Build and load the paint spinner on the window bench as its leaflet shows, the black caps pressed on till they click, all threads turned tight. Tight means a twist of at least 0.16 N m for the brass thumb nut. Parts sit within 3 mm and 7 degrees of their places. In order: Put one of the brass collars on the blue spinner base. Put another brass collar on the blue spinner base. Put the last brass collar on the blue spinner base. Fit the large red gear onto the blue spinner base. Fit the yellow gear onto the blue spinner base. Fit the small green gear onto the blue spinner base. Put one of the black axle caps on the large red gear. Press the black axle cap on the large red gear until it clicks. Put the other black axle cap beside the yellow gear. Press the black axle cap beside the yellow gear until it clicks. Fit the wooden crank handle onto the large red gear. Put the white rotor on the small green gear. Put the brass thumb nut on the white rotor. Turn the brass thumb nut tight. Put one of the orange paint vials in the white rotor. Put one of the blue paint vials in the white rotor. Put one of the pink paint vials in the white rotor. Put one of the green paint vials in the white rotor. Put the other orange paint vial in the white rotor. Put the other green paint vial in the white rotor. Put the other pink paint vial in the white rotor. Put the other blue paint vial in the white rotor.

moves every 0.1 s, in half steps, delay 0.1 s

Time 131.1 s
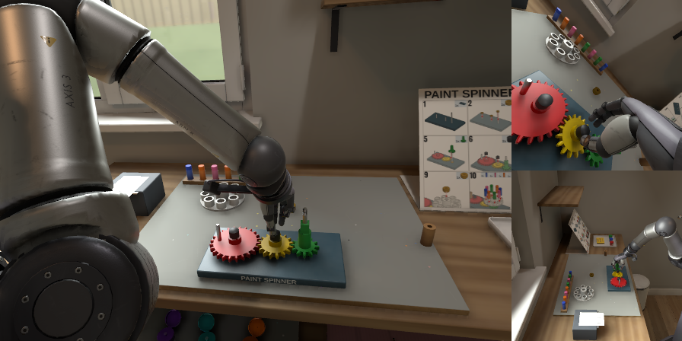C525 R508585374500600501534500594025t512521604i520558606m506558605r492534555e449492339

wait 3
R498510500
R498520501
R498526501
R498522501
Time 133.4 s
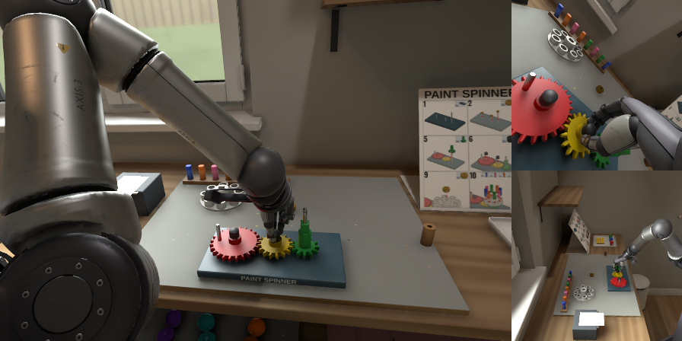C525 R508589374500600501534500594015t512522604i520550605m506551605r492534554e450494342

hold
hold
hold
R498502500t500505499
R499506498
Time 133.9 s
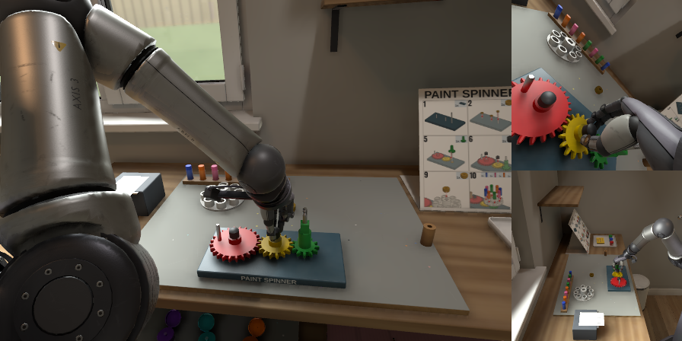C525 R508588374500600501534499594015t512522605i520550605m506551605r492534553e450494341

Rt500502500i500499500
R499504498t500499500i500501500m500501500
Rt500497500i500502500m500502500
Rt500496500i500504500m500504500
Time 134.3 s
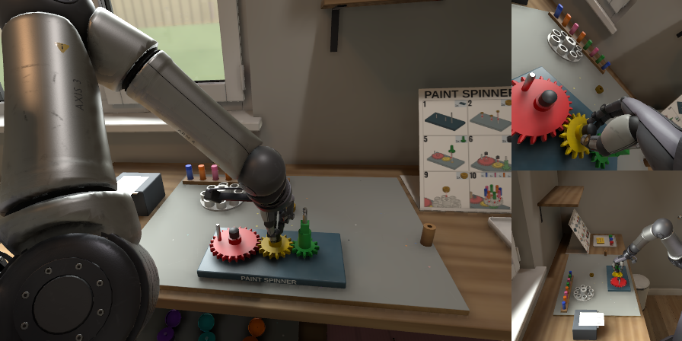C525 R508589374500600501534499594016t512522605i520550606m506551605r492534553e450494342

Rt500495500i500505500m500505500
Rt500498500i500507500m500506500r500500501
Rt501500500r500500502
Rt501502500i500503500
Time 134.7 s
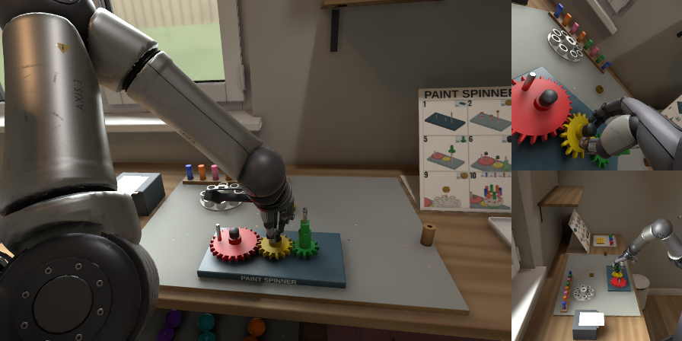C525 R508589374500600501534499594025t512518605i520556606m506556605r492534553e450494342

hold
Rt500501500
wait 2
R498488500
R500478500t500501500i500499500
